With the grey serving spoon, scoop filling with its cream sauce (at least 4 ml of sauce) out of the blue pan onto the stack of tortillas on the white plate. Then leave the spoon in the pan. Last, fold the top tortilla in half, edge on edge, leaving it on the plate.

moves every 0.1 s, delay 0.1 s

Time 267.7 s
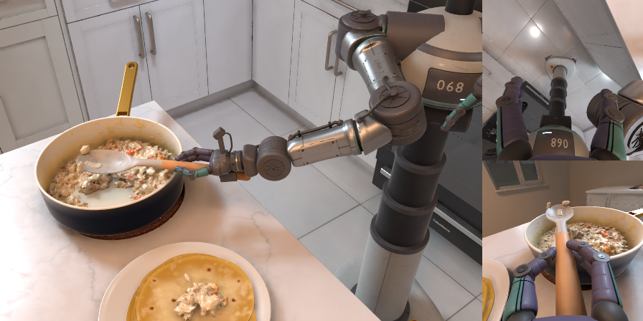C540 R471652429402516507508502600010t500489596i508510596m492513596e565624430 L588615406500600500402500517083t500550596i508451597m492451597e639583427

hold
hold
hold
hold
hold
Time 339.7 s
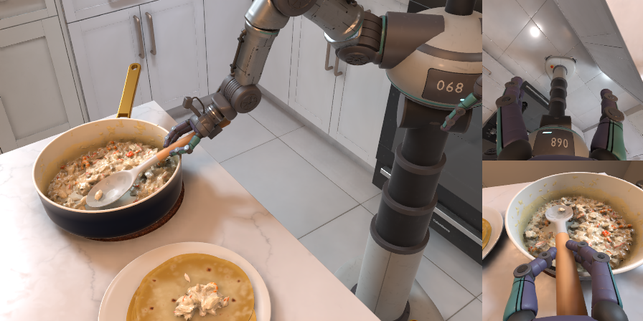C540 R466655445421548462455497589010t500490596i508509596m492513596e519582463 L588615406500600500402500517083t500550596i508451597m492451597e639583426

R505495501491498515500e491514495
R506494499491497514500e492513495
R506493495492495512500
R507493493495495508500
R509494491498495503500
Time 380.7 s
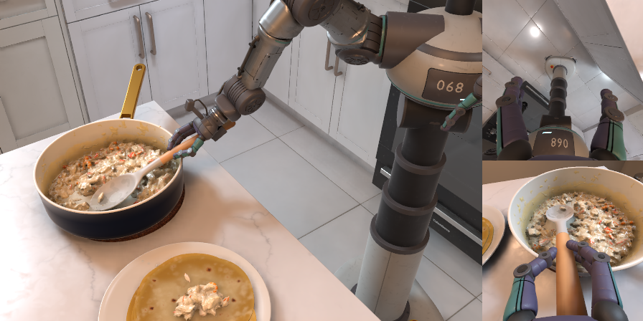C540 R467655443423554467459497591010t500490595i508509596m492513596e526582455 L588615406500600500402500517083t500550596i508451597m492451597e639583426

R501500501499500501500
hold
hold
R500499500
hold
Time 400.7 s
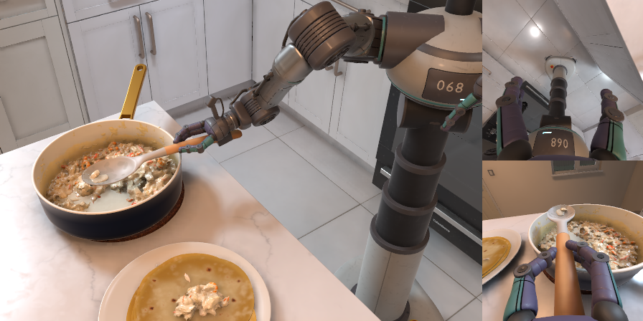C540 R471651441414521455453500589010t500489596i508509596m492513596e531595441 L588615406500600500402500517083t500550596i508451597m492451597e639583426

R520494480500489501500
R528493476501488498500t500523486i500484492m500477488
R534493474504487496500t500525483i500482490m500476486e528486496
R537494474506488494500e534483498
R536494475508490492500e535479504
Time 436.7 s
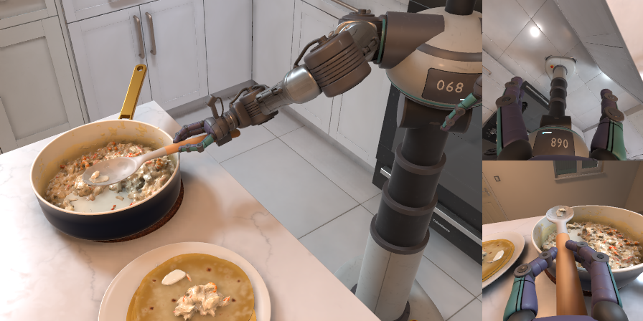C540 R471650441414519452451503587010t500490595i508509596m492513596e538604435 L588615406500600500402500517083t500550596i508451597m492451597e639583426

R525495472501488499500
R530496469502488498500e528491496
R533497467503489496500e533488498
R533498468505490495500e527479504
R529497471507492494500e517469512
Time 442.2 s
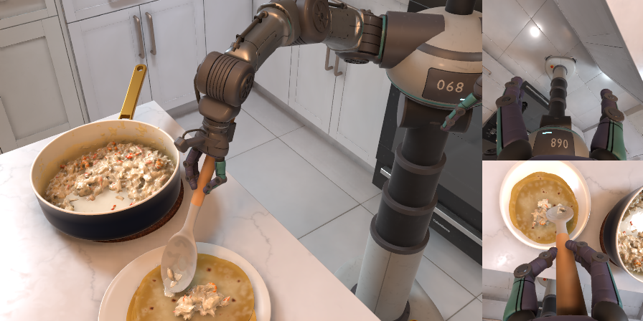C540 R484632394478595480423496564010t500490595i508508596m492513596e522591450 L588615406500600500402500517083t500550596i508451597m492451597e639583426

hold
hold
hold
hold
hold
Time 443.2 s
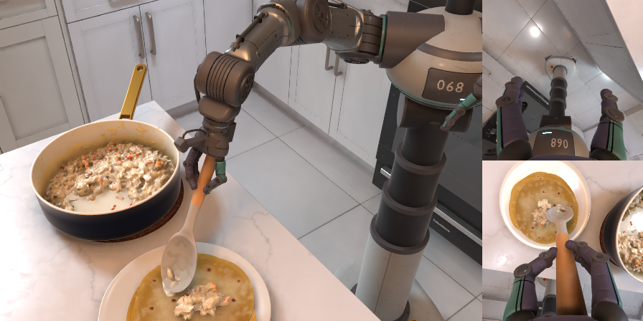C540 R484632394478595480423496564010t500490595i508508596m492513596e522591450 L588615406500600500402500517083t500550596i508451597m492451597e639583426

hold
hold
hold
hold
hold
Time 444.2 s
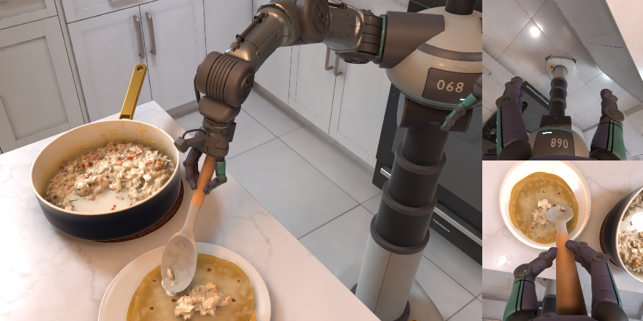C540 R484632394478595480423496564010t500490595i508508596m492513596e522591450 L588615406500600500402500517083t500550596i508451597m492451597e639583426

hold
hold
hold
hold
hold
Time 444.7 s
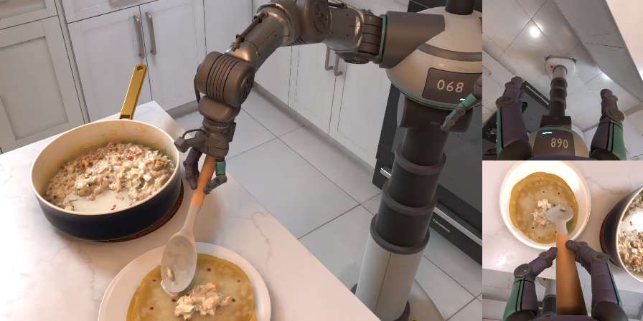C540 R484632394478595480423496564010t500490595i508508596m492513596e522591450 L588615406500600500402500517083t500550596i508451597m492451597e639583426

hold
hold
hold
hold
hold
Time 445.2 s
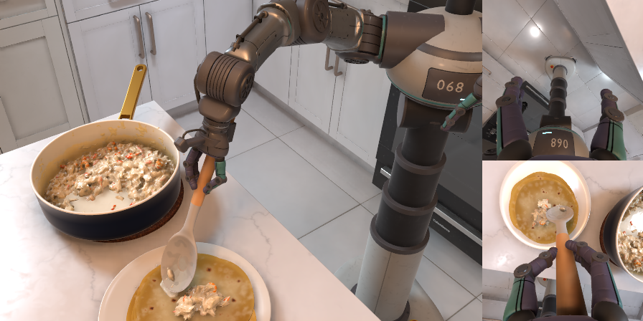C540 R484632394478595480423496564010t500490595i508508596m492513596e522591450 L588615406500600500402500517083t500550596i508451597m492451597e639583426

hold
R502496504499501501500
R503492509496502503500
R505486517493504506500
R506482524491506508500e506464536
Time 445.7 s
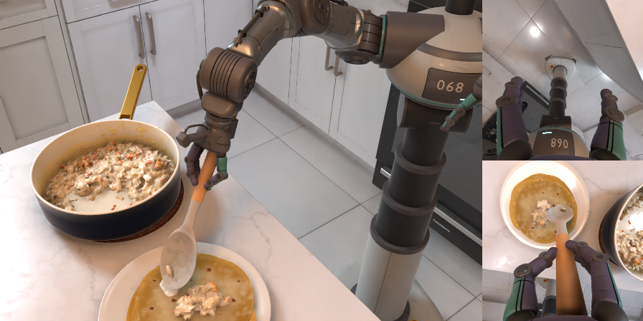C540 R485630395475594478424496565010t500490595i508508596m492513596e523587453 L588615406500600500402500517083t500550596i508451597m492451597e639583426

R501482529491509508500
R494483532493512507500
R487485533495515506500
R481487534496516505500
R478490536497515504500
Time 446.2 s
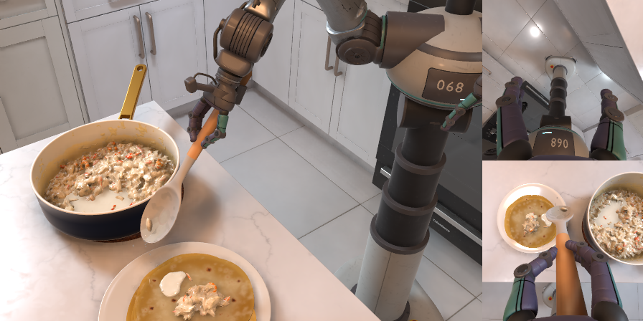C540 R482621411458586471439496579010t500490595i508508596m492513596e527571470 L588615406500600500402500517083t500550596i508451597m492451597e639583426

R476494536498514503500
R474500536499512502500
R473507535500510500500
R477517531500508499500e496503502
R483527525500505500500
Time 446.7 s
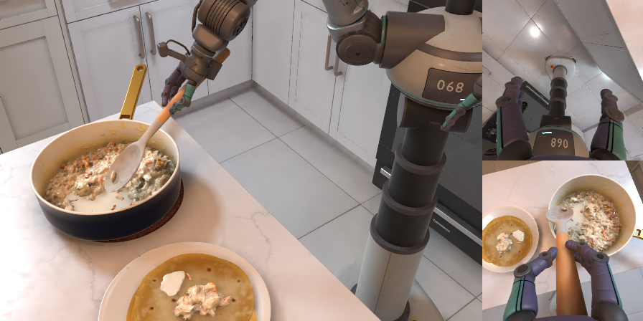C540 R469620430448583480460497592010t500490595i508508596m492513596e527569478 L588615406500600500402500517083t500550596i508451597m492451597e639583426

R490534518501503500500
R494538512
R497534507
R500527504
R501518502
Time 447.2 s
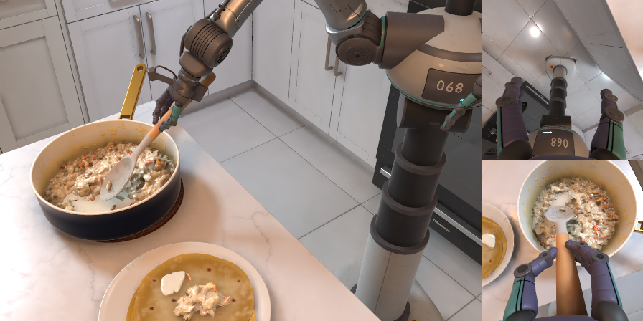C540 R463638439448584483465497594010t500490595i508508596m492513596e524573474 L588615407500600500402500517083t500550596i508451597m492451597e639583426

R501512500
R503512500498500504500
R505514501496500509500
R503515500495500511500
R499516498495500512500
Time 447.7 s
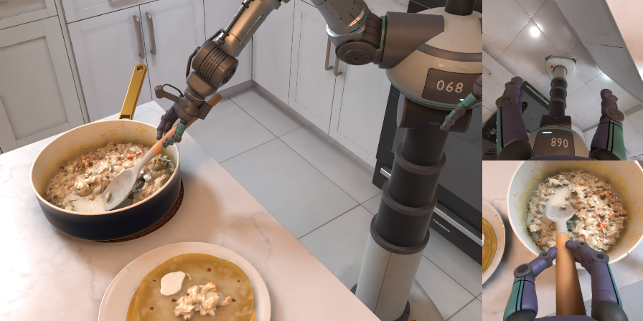C540 R464646440442579481466498594010t500490595i508508596m492513596e526575465 L588615407500600500402500517083t500550596i508451597m492451597e639583426

R496515496495499511500
R496513496496499510500e508524468
R499511498496500508500e508522474
R502509500497500506500e509518480
R505504502496500507500
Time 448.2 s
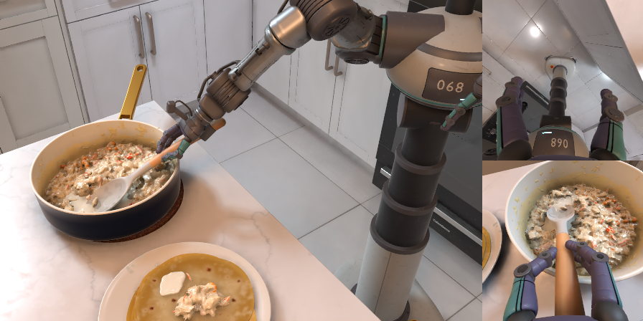C540 R463654438428565475466499594010t500490596i508508596m492513596e532586447 L588615406500600500402500517083t500550596i508451597m492451597e639583426

R507500503496500510500
R508497503495500512500
R508495503494500513500
R505496503496500509500
hold
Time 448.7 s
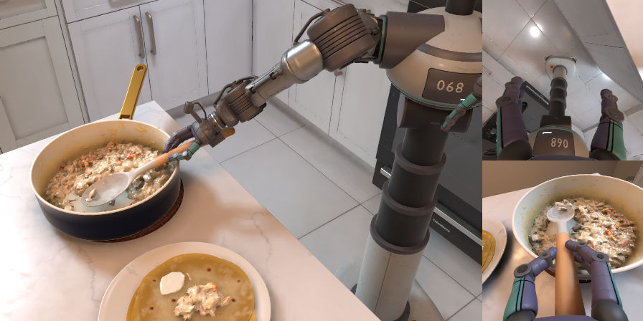C540 R466654440417547470466501594010t500490596i508508596m492513596e539595438 L588615406500600500402500517083t500550596i508451597m492451597e639583426

R500499500
hold
hold
hold
hold
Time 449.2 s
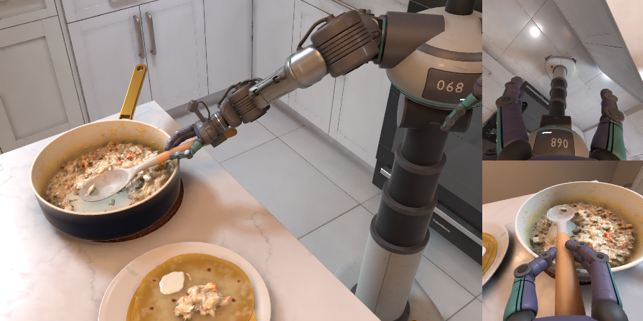C540 R466653440416545469466501594010t500490596i508508596m492513596e540596437 L588615406500600500402500517083t500550596i508451597m492451597e639583426

hold
hold
hold
hold
hold
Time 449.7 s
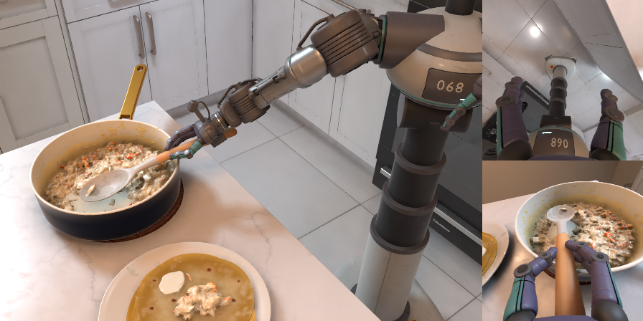C540 R466653440416545469466501594010t500490596i508508596m492513596e540596437 L588615406500600500402500517083t500550596i508451597m492451597e639583426

hold
hold
hold
hold
R501495501501500497500
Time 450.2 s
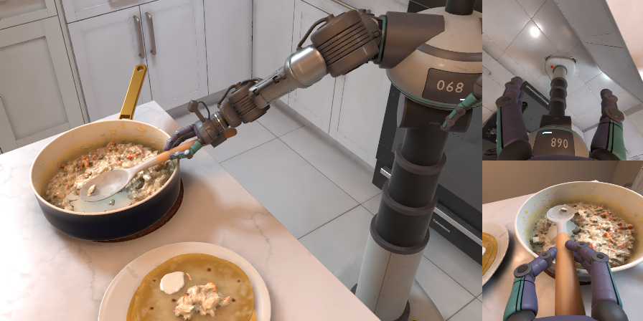C540 R466653440416545469466501594010t500490596i508508596m492513596e540596437 L588615406500600500402500517083t500550596i508451597m492451597e639583426

R503489502503500493500
R505481503505499489500
R506476504506499486500
R505475505507500485500
R504477504507500484500
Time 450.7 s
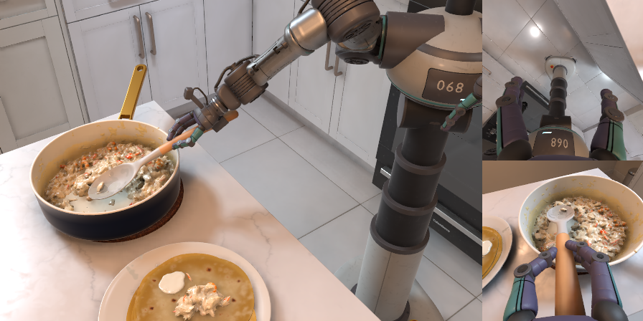C540 R468646441425559472465500594010t500490596i508508596m492513596e540582447 L588615406500600500402500517083t500550596i508451597m492451597e639583426

R501481503507499484500
R497484502507499485500
R496486501507500485500
R496490500507500485500
R497499500506500488500e481509513
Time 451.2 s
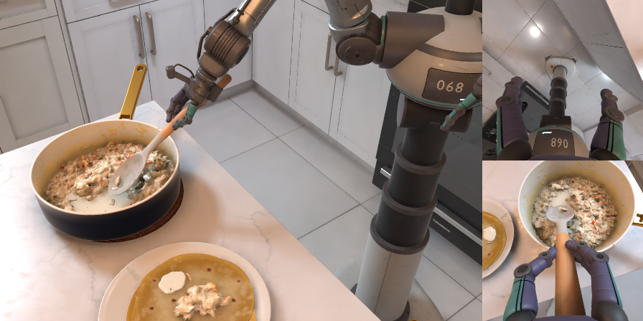C540 R468637442445582481464498593010t500490596i508508596m492513596e528569476 L588615407500600500402500517083t500550596i508451597m492451597e639583426

R497506499504500491500
R497509499502500494500
R498510500501500498500e497504491
R501511500499501504500e507499484
R503512500497501509500e512497481
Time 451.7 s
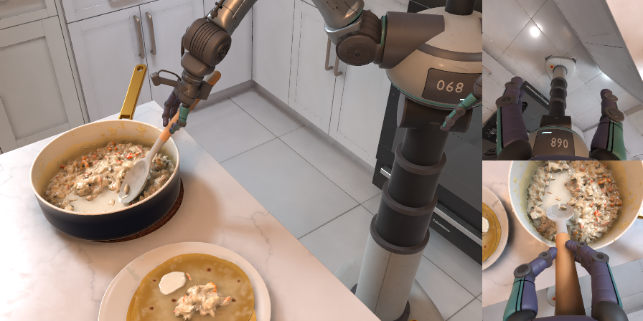C540 R467640442458590486463497593010t500490596i508508596m492513596e522573478 L588615407500600500402500517083t500550596i508451597m492451597e639583426

R502515499495500511500e513499475
R499517498494500513500
R496518496494500513500
R493518494494499513500
R490516493495499512500
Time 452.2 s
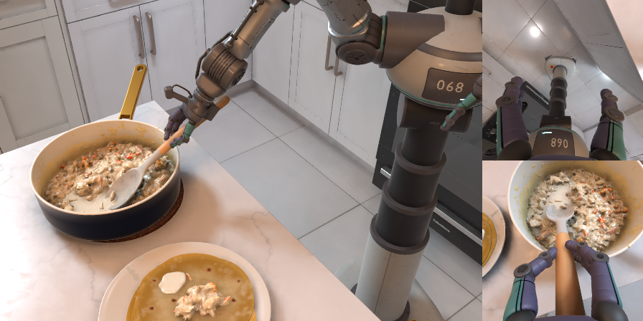C540 R466648441440577479464498593010t500490596i508508596m492513596e529575462 L588615406500600500402500517083t500550596i508451597m492451597e639583426

R490513492496500510500
R495511495496500508500
R502509500497500507500
R505504502497500508500
R506500503496500509500e513515482
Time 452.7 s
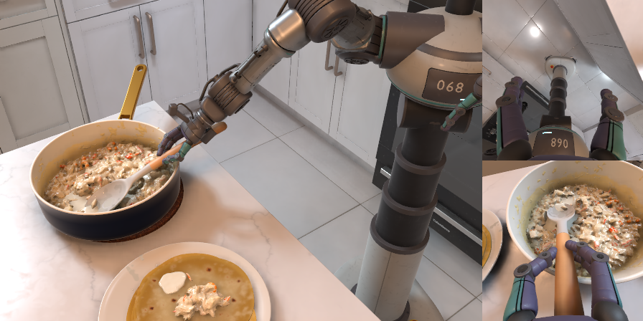C540 R463655438427563473464499593010t500490596i508508596m492513596e532586447 L588615406500600500402500517083t500550596i508451597m492451597e639583426

R507497503494500511500
R508495503494500513500
R505496503497500509500
R502498501499500503500
hold
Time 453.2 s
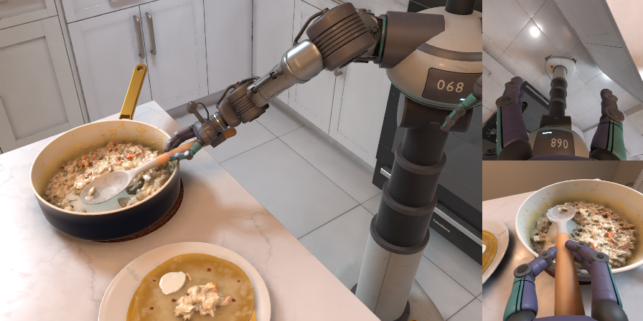C540 R466653439417546469464500593010t500490596i508508596m492513596e538594439 L588615406500600500402500517083t500550596i508451597m492451597e639583426

hold
hold
R500499501
hold
hold
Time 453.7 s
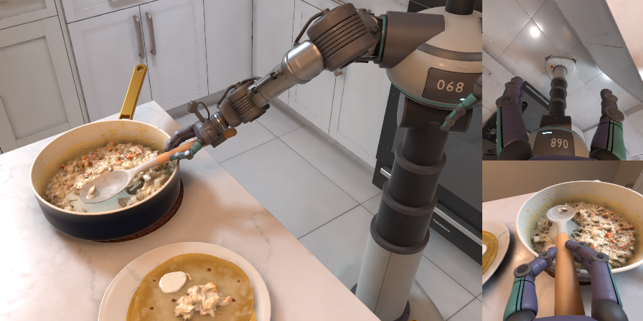C540 R466653439417545468464500593010t500490596i508508596m492513596e538594439 L588615406500600500402500517083t500550596i508451597m492451597e639583426

hold
hold
hold
hold
hold
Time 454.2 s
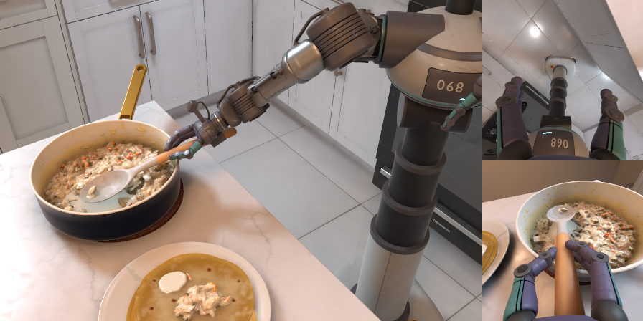C540 R466653439417545468464500593010t500490596i508508596m492513596e538594439 L588615406500600500402500517083t500550596i508451597m492451597e639583426

hold
hold
hold
hold
hold
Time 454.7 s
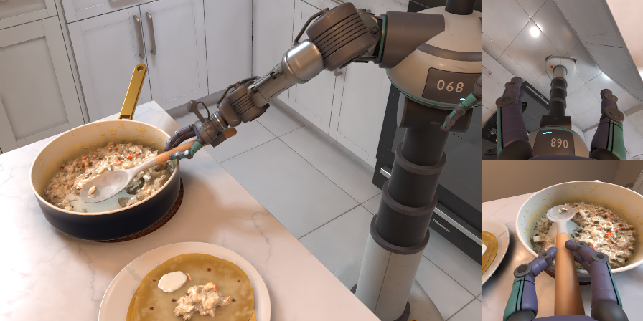C540 R466653439417545468464500593010t500490596i508508596m492513596e538594439 L588615406500600500402500517083t500550596i508451597m492451597e639583426

hold
hold
hold
hold
hold
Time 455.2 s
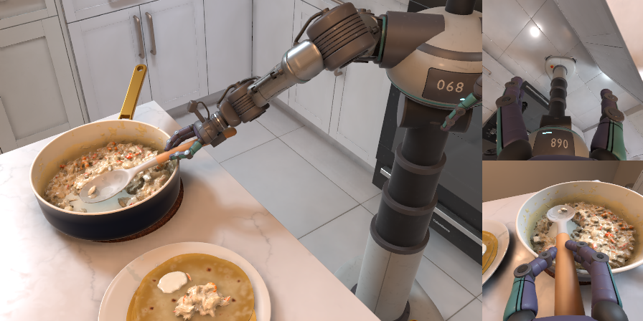C540 R466653439417545468464500593010t500490596i508508596m492513596e538594439 L588615406500600500402500517083t500550596i508451597m492451597e639583426

hold
hold
hold
hold
hold
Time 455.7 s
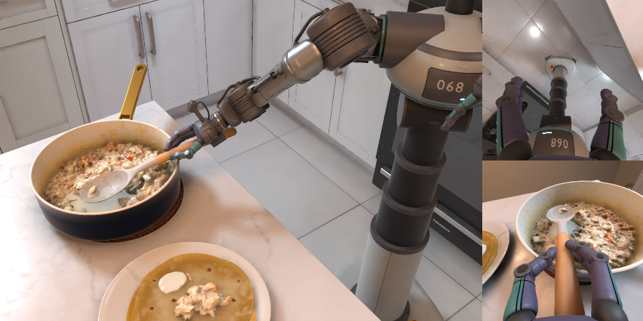C540 R466653439417545468464500593010t500490596i508508596m492513596e538594439 L588615406500600500402500517083t500550596i508451597m492451597e639583426

hold
hold
hold
hold
hold
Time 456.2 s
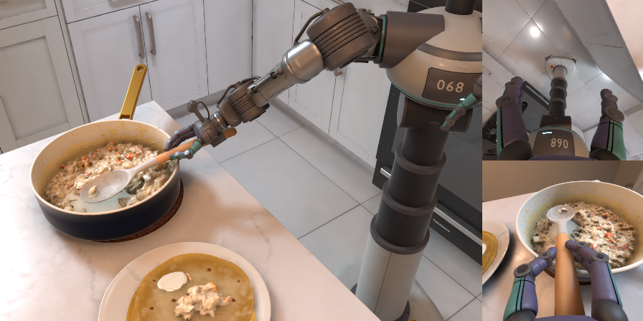C540 R466653439417545468464500593010t500490596i508508596m492513596e538594439 L588615406500600500402500517083t500550596i508451597m492451597e639583426

hold
hold
hold
hold
Rt500524485i500483491
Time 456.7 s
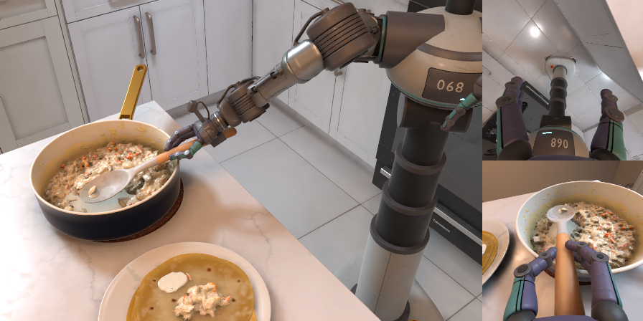C540 R466653439417545468464500593010t500490596i508508596m492513596e538594439 L588615406500600500402500517083t500550596i508451597m492451597e639583426

hold
hold
hold
hold
hold
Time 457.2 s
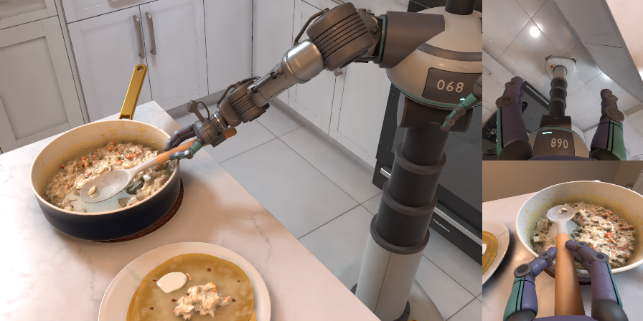C540 R466653439417545468464500593010t500490596i508508596m492513596e538594439 L588615406500600500402500517083t500550596i508451597m492451597e639583426

hold
hold
hold
hold
hold
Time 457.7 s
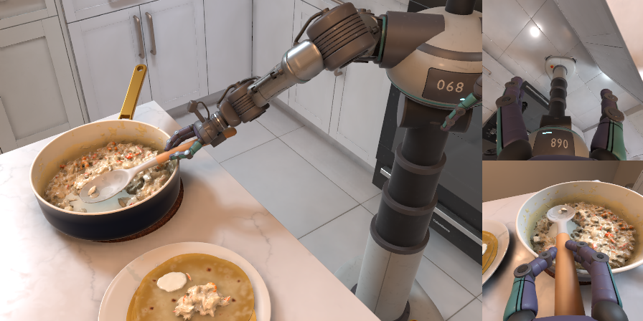C540 R466653439417545468464500593010t500490596i508508596m492513596e538594439 L588615406500600500402500517083t500550596i508451597m492451597e639583426

hold
hold
hold
hold
hold
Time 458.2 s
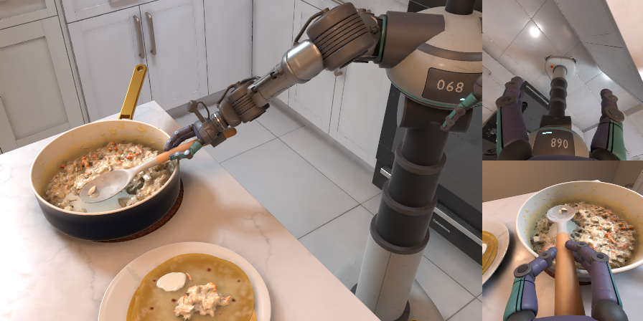C540 R466653439417545468464500593010t500490596i508508596m492513596e538594439 L588615406500600500402500517083t500550596i508451597m492451597e639583426

hold
hold
R501492506503497493500
R502485511506495487500
R502484512507496484500
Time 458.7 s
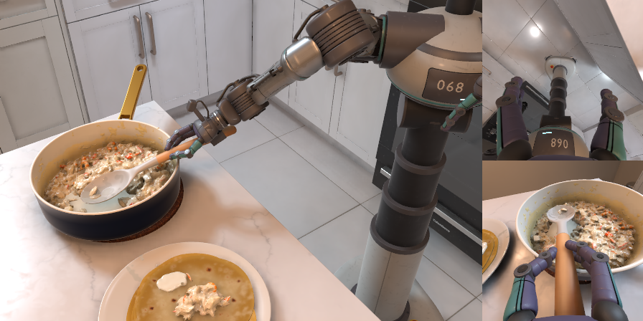C540 R466652440419550468463500593010t500490596i508508596m492513596e537590441 L588615406500600500402500517083t500550596i508451597m492451597e639583426

R501487509508499483500
R497492503508500484500
R493496499508500486500
R494500499505500491500
R497504499
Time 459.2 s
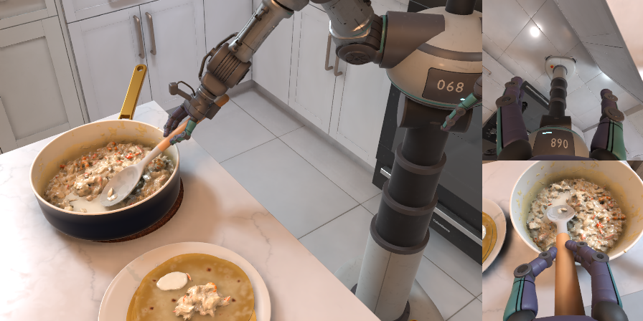C540 R466647443439575474459498591010t500490596i508508596m492513596e529574463 L588615406500600500402500517083t500550596i508451597m492451597e639583426

R497507496499500503500
R495509492497500506500
R495512491496500508500
R496514492495500509500e510528462
R499513495496499508500e509527468
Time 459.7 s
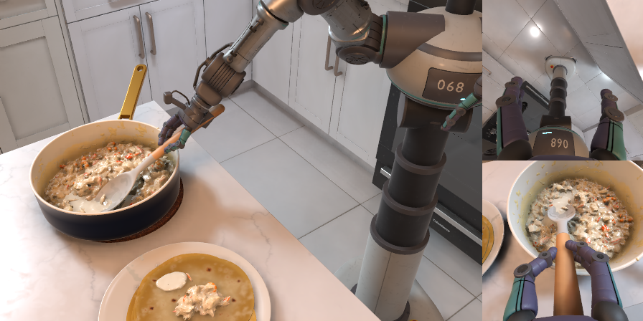C540 R463651441435571473460498591010t500490596i508508596m492513596e529579455 L588615407500600500402500517083t500550596i508451597m492451597e639583426

R502510499496499507500e507521478
R505505502496500508500e509517482
R507501503495500510500e511516484
R508497504494500512500
R507493505494500512500
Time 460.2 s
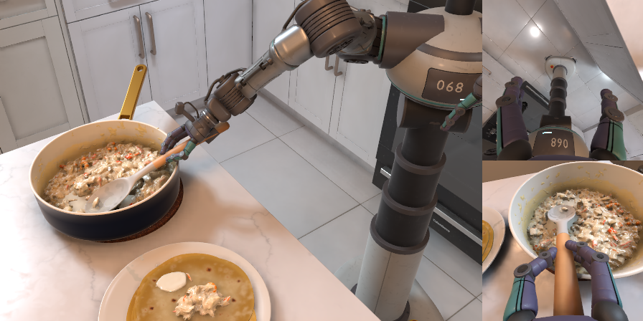C540 R465655440425557467459499591010t500490596i508508596m492513596e534591442 L588615406500600500402500517083t500550596i508451597m492451597e639583426

R505487506499500502500
R503483507505499490500
R502484508508499484500
R501487508509500483500
R497492504509501484500
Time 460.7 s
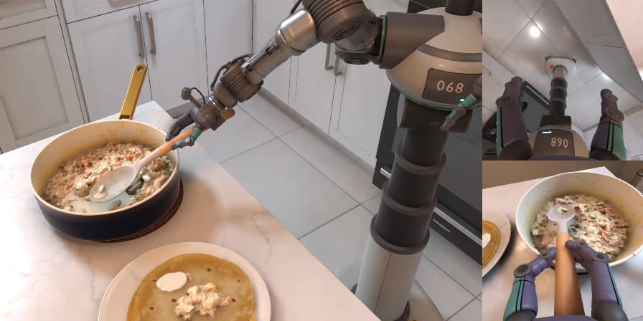C540 R467649443427560467458499591010t500490596i508508596m492513596e536583447 L588615406500600500402500517083t500550596i508451597m492451597e639583426

R493496500508500486500
R494500499504500491500
R497504499501500497500
R497507495499500503500
R495509491497500506500
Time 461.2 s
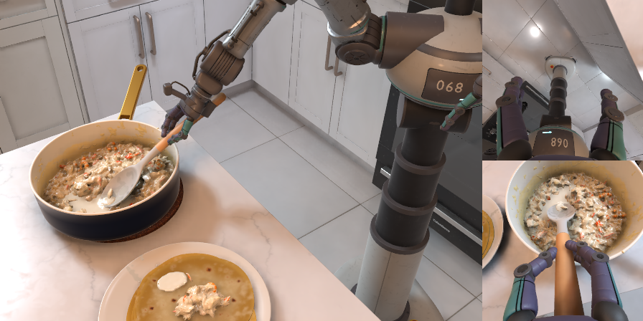C540 R465648444441577475458498591010t500490596i508508596m492513596e527574465 L588615407500600500402500517083t500550596i508451597m492451597e639583426

R494512490496500508500
R495514492495500509500
R499513495496499508500
R503509500497499507500
R505505503496500508500
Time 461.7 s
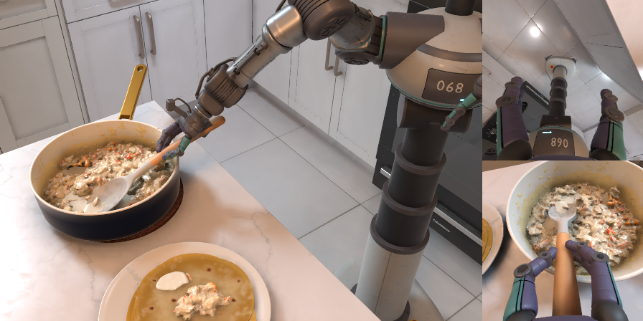C540 R463654440431566469459499591010t500490596i508508596m492513596e531586447 L588615406500600500402500517083t500550596i508451597m492451597e639583426

R506501503495500510500
R507497503494500512500
R507494504493500512500
R505496503496500508500
hold
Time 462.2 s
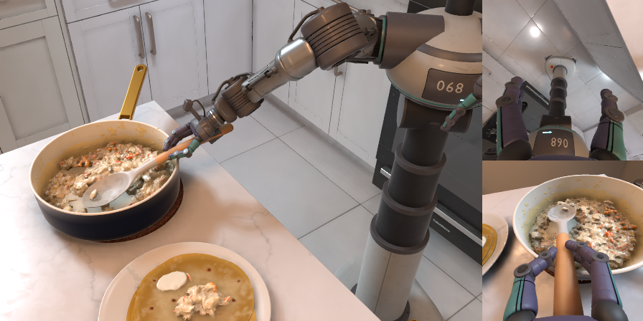C540 R466654441420547464459500591010t500490596i508508596m492513596e536595439 L588615406500600500402500517083t500550596i508451597m492451597e639583426

hold
hold
hold
hold
Rt500525484m500475485
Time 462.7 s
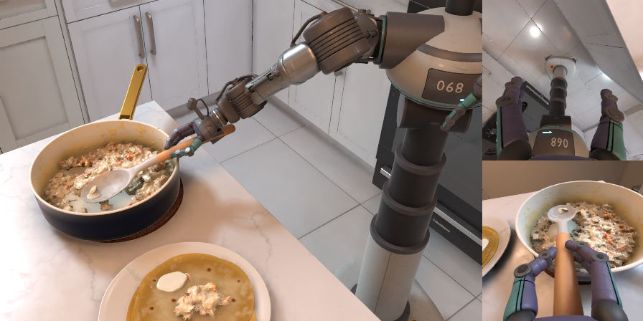C540 R466654441419545463459499591010t500490596i508508596m492513596e537596439 L588615406500600500402500517083t500550596i508451597m492451597e639583426

hold
hold
hold
hold
hold
